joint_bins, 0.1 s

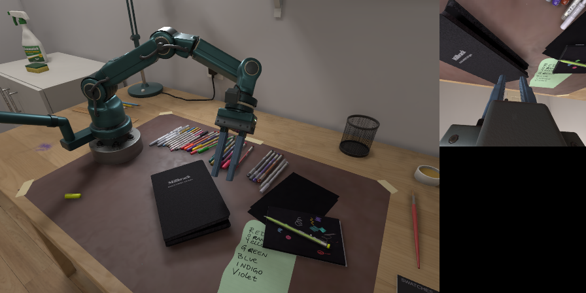R joints -26 55 64 -37 78 -60, 389 2 84, 10 -61 -78, 99 16 0, 24. Camera 626 -341 434, -48 68 -56, 82 57 -2

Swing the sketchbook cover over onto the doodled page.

133 126 124 138 127 134 77
